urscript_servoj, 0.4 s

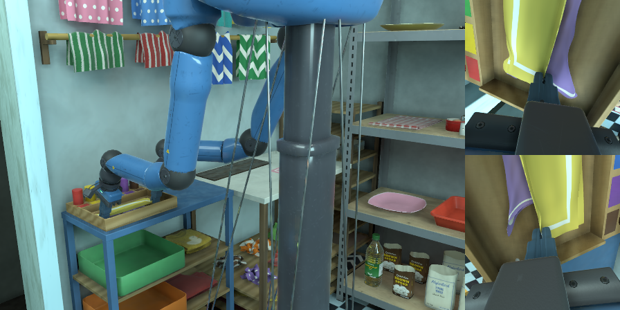R joints -29 16 74 -11 -71 -59, 557 1 757, 37 -1 -93, 93 0 37, 2. L joints 0 6 86 0 -71 -91, 559 219 756, 37 0 -93, -93 0 -37, 2. Torso joints 678. Base. Camera -742 963 1323, 66 -71 -24, -73 -68 -1
servoj([-0.5049, 0.2719, 1.2968, -0.1967, -1.2418, -1.0273]) # right
rq_move(250) # right
servoj([0.0085, 0.1105, 1.5083, 0.0050, -1.2391, -1.5828]) # left
rq_move(249) # left
set_torso([0.678])
set_base([0.000, 0.000, 0.0000])

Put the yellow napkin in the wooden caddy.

servoj([-0.4774, 0.3351, 1.2355, -0.1173, -1.3532, -1.0740]) # right
rq_move(209) # right
servoj([0.0093, 0.1790, 1.4532, 0.0050, -1.3860, -1.5826]) # left
rq_move(203) # left
set_base([0.000, 0.000, -0.0002])
